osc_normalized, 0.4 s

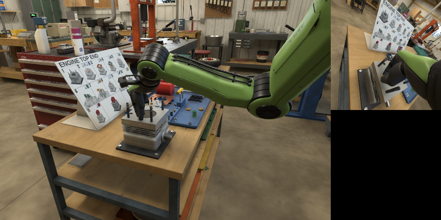R 490 -414 949, -1 -8 -100, 65 -76 6, 0, tips 16 35 125, 17 54 125, 7 45 64, -10 42 57. Base. Camera 267 152 1240, 22 -88 -42, -97 -23 -1

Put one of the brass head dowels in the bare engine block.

[0.000, 0.000, -0.009, 0.000, 0.000, 0.000, 1.00, -0.002, -0.008, 0.003, -0.002, 0.008, -0.001, 0.000, 0.000, 0.000, 0.000, 0.000, 0.000, 0.000, 0.000, 0.000]
